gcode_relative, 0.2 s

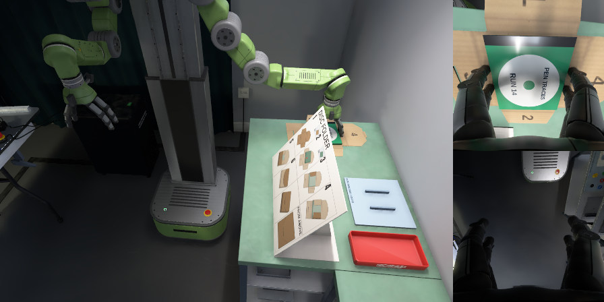R 349 -169 1073, 0 0 -100, 0 100 0, 126, tips 18 -74 147, 18 74 147, -18 74 147, -18 -74 147. L 60 676 835, 0 0 -100, -7 100 0, 126, tips 18 73 147, 18 -71 147, -18 -71 147, -18 72 147. Base. Camera 1059 400 1677, -70 -11 -70, -12 99 -4

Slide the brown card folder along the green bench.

T2 G91 G1 X-7.2 Y-30.4 Z0.1 A0.0 B-0.1 C-2.3 S125.1
T2 M100 (thumb) -0.1 -0.9 0.2
T2 M100 (ring) 0.0 -1.4 0.9
